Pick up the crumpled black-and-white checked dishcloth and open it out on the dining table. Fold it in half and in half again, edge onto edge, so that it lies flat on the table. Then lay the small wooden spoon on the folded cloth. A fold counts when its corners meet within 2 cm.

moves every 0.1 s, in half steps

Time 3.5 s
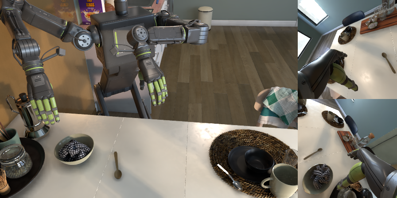C535 R409630422500600501545501411096t515488623i521606624m504606625r487607622l472604602e359556503 L495631444500600500453500589096t515512623i521394624m504394625r487393622l472396602e547595508

R500498503 L500498503
Rm500498500
Ri498500500m500481499r500489501l500498501
Ri496500500m500456485r500458494l502476507
R502496504i495500500m502444462r502436467l506446496
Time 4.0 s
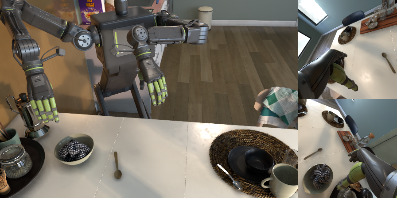C535 R409630422501600501545501411087t515488623i518605624m504575619r487580621l473591608e359557503 L495631444500600501453499589096t515512623i521394624m504394625r487393622l472396602e547595508

Ri496500500m502457456r503447447l507438468
Rm502480467r502475452l504460454
hold
Rm500498493l501500485
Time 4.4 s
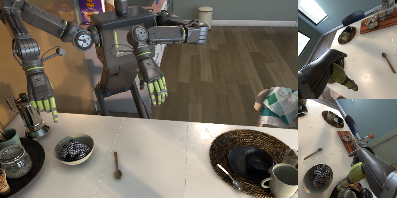C535 R409629422501600501545501411072t515488623i515605624m506543578r490540568l478539564e359556503 L495631444500600501454500589096t515512623i521394624m504394625r487393622l472396602e547595508

Rm500500495r500500498l501500497
Rr500500499l501500498 Lm500502500
Li498500500m500519499r500511501l500502501
Rl500500498 Li496500500m500544485r500542494l502524507
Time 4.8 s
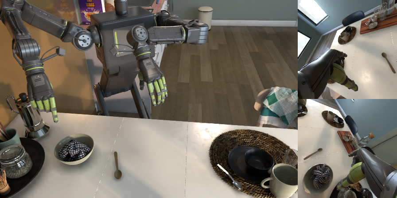C535 R409629422501600501545501411072t515488623i515605624m506544574r490540567l479539562e359556503 L495631444500600501454500589096t515512623i520394624m504405625r487399622l472397603e547595508

Rl500500498 Li495500500m502556462r502564467l506554496
Li496500500m502543456r503553448l507562468
Lm502520467r502526452l504540454
Ll502514464
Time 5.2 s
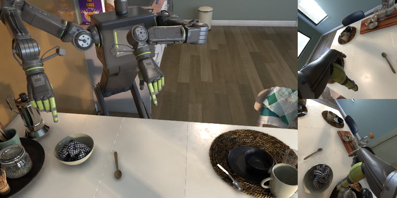C535 R409630422501600501545501411072t515488623i515605624m506544574r490540567l478539560e359556503 L495631444500600501454500589072t515512623i516395624m506456580r490460571l478462570e547595508

Lm500502493r500500492
Rt500501501i500498501 Lt500499501i500502501m500500495r500499497l501499493
R507504504499504502500t500512501i500483501 L508498506500502500500t500488501i500517501
R516512506499510504500i500484501e532470490 L517500511500506500500i500516501
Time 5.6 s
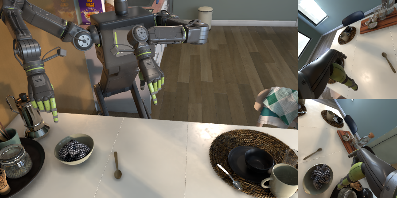C535 R410631422500600501543501410062t515492624i515595626m506544574r490540567l478539560e360555503 L496631445500600501455500589062t515508624i515405626m506457574r490460566l479461560e548595508

R532522508498518509500t500514501i500487500e556454479 L527504517499512502500t500486501i500513500
R545534512497526513500i500489500e582444467 L537506521499518502500i500511500
R551542514497528513500t500506498i500487500e591452456 L542508525500522500500t500495498i500513500
R552546515497530513500t500509499i500487500e575480445 L545508527500522500500t500491499i500513500
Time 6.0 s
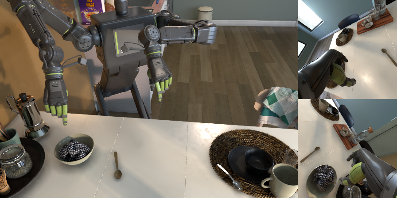C535 R419639424490599500526503403042t515505624i515579625m506544574r490540567l478539560e376545496 L504633449500600500467500595042t515495624i515421625m506457574r490460566l479461559e558597513

R551546514497534513500t500511500i500488500e549510434 L544506526500522500500t500489500i500505500
R552544512495534512500t500512500i500496500e544528422 L544508526500524500500t500488500i500503500
R554548511495534512500t500511500i500496500e552534416 L548510530500526500500t500497500i500504499
R552554512495534512500t500510500i500496500e567542413 L558510533500528500500t500488499i501517497m500500498r500500498l500500498
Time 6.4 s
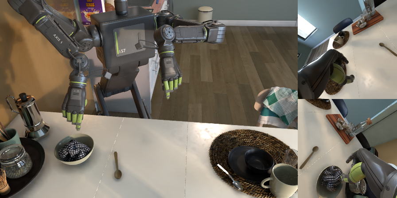C535 R429650426480598502501502400024t515519624i516572625m506543574r490540567l478539560e387549481 L514635455500600500485500599028t515485624i516427625m506457574r490460566l479461559e569601522

R547560513497532513500t501500500i500497500e566552417 L567512538500532500500t500497500i499500500m500500501r500500501l500501500
R534564513497526510500t501511498i501485497m500500498r500500498l501500498e553562427 L573514540500534500500t500498500i500499501m500500501r500500501
R517566511498518506500t500503500i500498500m500500501r500500499l501500499e528570438 L576516543499536502500t500501500i499492501l500500501
R502564507499510504500i499501500m500500501e500570450 L575514544500538500500
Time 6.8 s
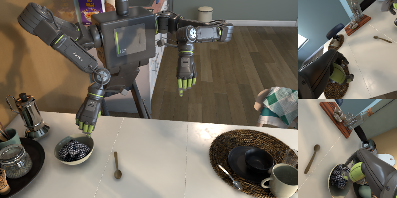C535 R435664428473596504484500401013t516526624i516564625m506543573r490540565l479539559e398561465 L530639463500600500511500599024t515481624i515427625m506457574r490460566l478461559e583606539

R491560505t500504500i500498500m500500501e484574460 L573514543500536500500
R486558504t499500500i499503500r500500501e485564472 L570516540500536500500
R487546503e496540483 L561514533500530500500l501500500
R492532504 L543508523500520500500e512500539
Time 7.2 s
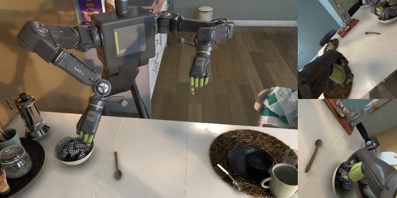C535 R433675429472596505483500401015t515526624i515568625m506543574r490540566l479539559e396574458 L544642471499600500534500594024t515480624i515426625m506457574r490460566l479461559e590609556

R495518503e503510497 L524504515501514498500e508456528
R495510503e502506494 L514502512e505438522
Re501502496 Le503460513
hold
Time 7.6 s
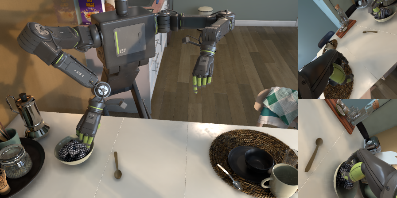C535 R432677429472596505483500401016t515525624i515568625m506543574r490540566l479539559e396576458 L546642472500600500539500592024t515480624i515426625m506457574r490460566l479461559e591600561

L499500502500500500500
hold
L500498503
hold
R500496503 L500498503
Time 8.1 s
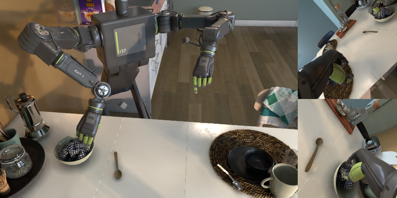C535 R432677429472596505483500401016t515525624i515568625m506543574r490540566l479539559e396576458 L547643472500600500539500592024t515480624i515426625m506457574r490460566l479461559e591601561

L500496503
hold
hold
hold
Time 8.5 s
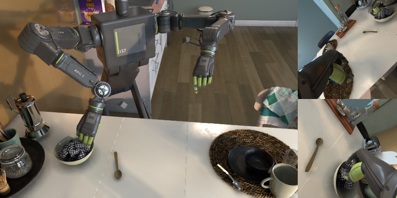C535 R432677429472596505483500401016t515525624i515568625m506543574r490540566l479539559e396576458 L547642472500600500539500592024t515480624i515426625m506457574r490460566l479461559e591601561

R492512504t500498500i500502500
R488526505
R485534506
R483534504
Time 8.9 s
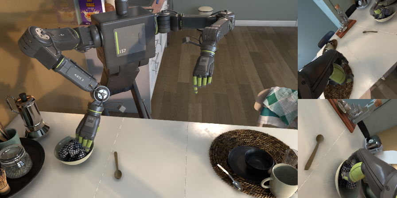C535 R430683430472596505483500401018t515524624i515570625m506543574r490540566l479539559e396579456 L547642472500600500539500592024t515480624i515426625m506457574r490460566l479461559e591601561

R485532503
R487526503
R493514502
R497504503
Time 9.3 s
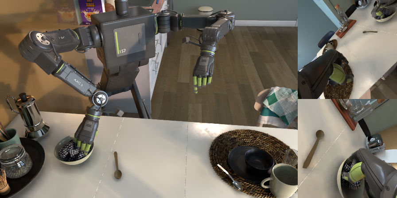C535 R428688430472596505483500401018t515524624i515570625m506543574r490540566l479539559e396582455 L547642472500600500539500592024t515480624i515426625m506457574r490460566l479461559e591601561

hold
Ri500500501
Rt500504501i500497501
Ri500496500
Rt500504500i500494499
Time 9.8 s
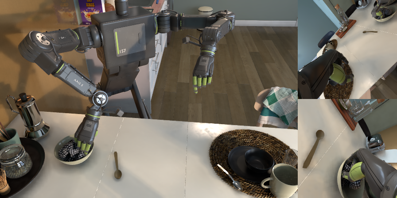C535 R428688430472596504483500401014t515527625i515568626m506543574r490540566l479539559e396583455 L547642472500600500539500592024t515480624i515426625m506457574r490460566l479461559e591601561

Rt500506500i500493500
Ri500495500
Rt500504500i500496500
Rt500505500i501494500
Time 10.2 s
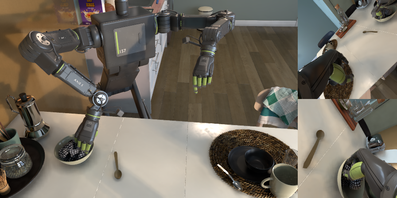C535 R428688430472596505483500401007t515531625i515562626m506543574r490540566l479539559e396583455 L547642472500600500539500592024t515480624i515426625m506457574r490460566l479461559e591601561

Rt500505500
Rt500505500i501494500
Rt500507499i501492499
Rt501508499i501492499
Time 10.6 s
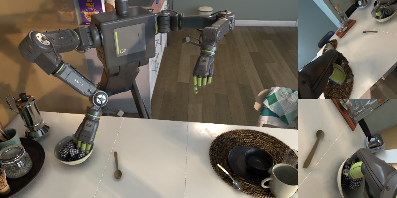C535 R428688430472596505483500401001t514535625i516558627m506543574r490540566l479539559e396583455 L547642472500600500539500592024t515480624i515426625m506457574r490460566l479461559e591601561

Rt501508499i501491499
Rt501504499i500495499
Rt502518494i503480493m500500499r500500498l500500499
Rt504533486i506466484m500500497r500500497l500500497
Rt506541479i509459476
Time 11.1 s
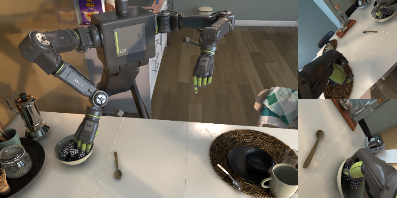C535 R428688430472596505483500401000t514536625i516555627m506543573r490540565l479539558e396583455 L547642472500600500539500592024t515480624i515426625m506457574r490460566l479461559e591601561

Rm500500497r500500497
Rm500500497r500500497l501501498
Rm500500497l501501498
Rt506539479m500500497r500500497l501501498
Rm500500497l500500498
R500496503m500500497r500501497l500500498
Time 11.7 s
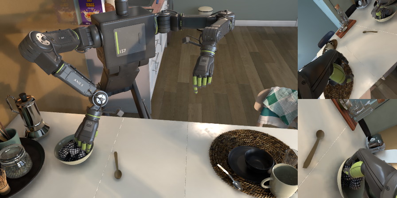C535 R428688430472596505483500401000t514538625i516555626m506543567r490540560l479540554e396583455 L547642472500600500539500592024t515480624i515426625m506457574r490460566l479461559e591601561

R502482501m500500497l500500498
R504466501m500500497r500501498l500501498
R506452502m500501498r500501498
R507444504
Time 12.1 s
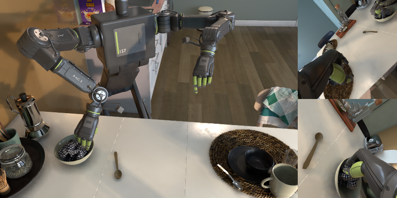C535 R429682430472596504483500401000t514538625i516555626m506544564r490541557l478541552e394579457 L547642472500600500539500592024t515480624i515426625m506457574r490460566l479461559e591601561

R507450504m500501499r500501499l500501499
R504462501r500502499
R502480501
hold
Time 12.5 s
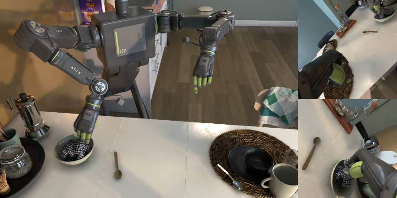C535 R430674430472596505483500401000t514538625i516555626m506545563r490543556l478542551e393574460 L547642473500600500539500592024t515480624i515426625m506457574r490460566l479461559e591601561

hold
Rr499500500
hold
R500488503500498497500
R502468501500494497500
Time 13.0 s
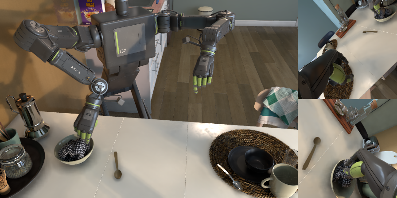C535 R430673430473596505484500401000t514538625i516555626m506545563r490543556l478542551e392574460 L547642472500600500539500592024t515480624i515426625m506457574r490460566l479461559e591601561

R503444503499488494500
R505422504501484493500
R506408502501480490500
R507402504502478488500
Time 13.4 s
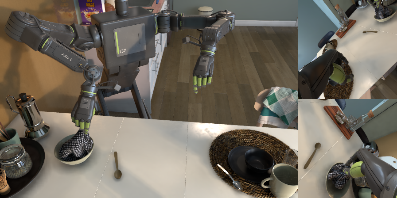C535 R432658430478598502495501400000t515538625i516555626m506545563r490543556l478542551e381567468 L547642472500600500539500592024t515480624i515426625m506457574r490460566l479461559e591601561

R507400504501478490500
R507400504501478490500
R506402502502478491500
R507402501502478491500
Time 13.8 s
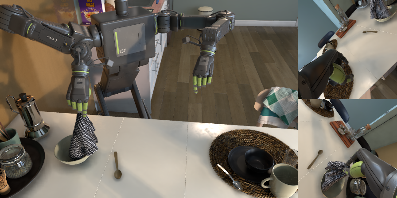C535 R434638430486599500512502401000t515538625i516555626m506545563r490543556l478542551e368564480 L547642472500600500539500592024t515480624i515426625m506457574r490460566l479461559e591601561

R509400502502478488500
R507400504502478488500
R507404504501480490500
R507408504502480491500
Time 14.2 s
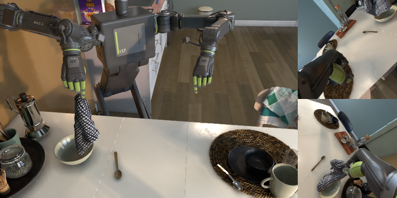C535 R436617430495600499528501404000t516538625i516555626m506545563r490543556l478542551e362565487 L547642472500600500539500592024t515480624i515426625m506457574r490460566l479461559e591601561

R507420504501482493500
R506440502499486494500
R503462503500492497500
hold
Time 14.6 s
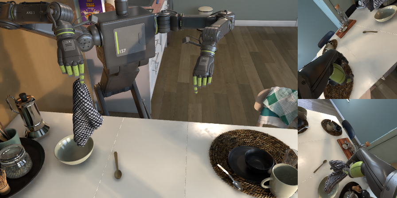C535 R437604430499600500537500407000t516538625i516555626m506545563r490543556l478542551e361564489 L547642472500600500539500592024t515480624i515426625m506457574r490460566l479461559e591601561

hold
hold
hold
hold
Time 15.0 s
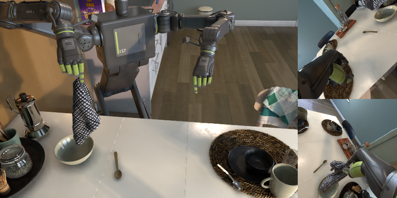C535 R437603430499600500538500407000t516538625i516555626m506545563r490543556l478542551e361564489 L547642472500600500539500592024t515480624i515426625m506457574r490460566l479461559e591601561

hold
hold
hold
hold
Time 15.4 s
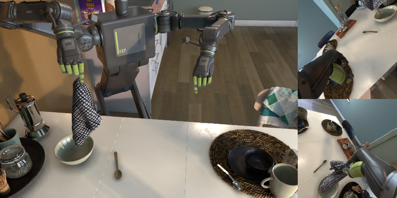C535 R437603430499600500537500407000t516538625i516555626m506545563r490543556l478542551e361564489 L547642472500600500539500592024t515480624i515426625m506457574r490460566l479461559e591601561

hold
R500498503
hold
hold
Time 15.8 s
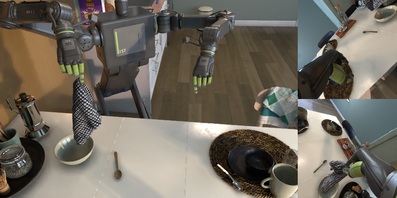C535 R438603430499600500537500407000t516538625i516555626m506545563r490543556l478542551e361564489 L547642472500600500539500592024t515480624i515426625m506457574r490460566l479461559e591601561

hold
hold
hold
hold
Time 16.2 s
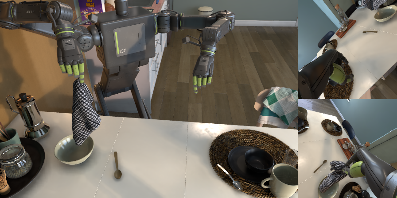C535 R438604430499600500537500407000t516538625i516555626m506545563r490543556l478542551e361564489 L547642472500600500539500592024t515480624i515426625m506457574r490460566l479461559e591601561

hold
hold
hold
hold
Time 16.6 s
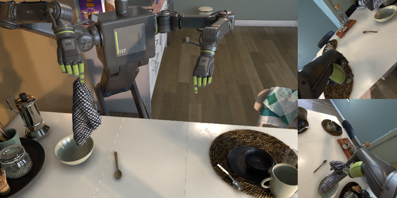C535 R438603430499600500537500407000t517538625i516555626m506545563r490543556l478542551e361564489 L547642472500600500539500592024t515480624i515426625m506457574r490460566l479461559e591601561

hold
hold
hold
hold
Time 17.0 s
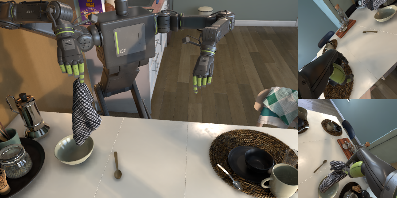C535 R438603430499600500537500407000t517538625i516555626m506545563r490543556l478542551e361564489 L547642472500600500539500592024t515480624i515426625m506457574r490460566l479461559e591601561

hold
hold
hold
hold
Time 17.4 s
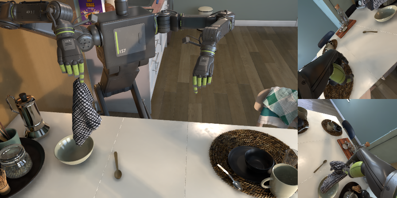C535 R438603430499600500537500407000t517538625i516555626m506545563r490543556l478542551e361564489 L547642472500600500539500592024t515480624i515426625m506457574r490460566l479461559e591601561

hold
hold
hold
hold
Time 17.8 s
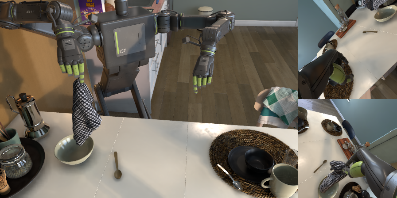C535 R438603430499600500537500407000t517538625i516555626m506545563r490543556l478542551e361564489 L547642472500600500539500592024t515480624i515426625m506457574r490460566l479461559e591601561

hold
hold
hold
hold
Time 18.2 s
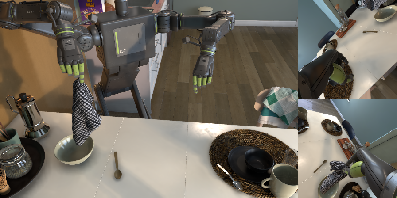C535 R438603430499600500537500407000t517538625i516555626m506545563r490543556l478542551e361564489 L547642472500600500539500592024t515480624i515426625m506457574r490460566l479461559e591601561

hold
hold
hold
hold
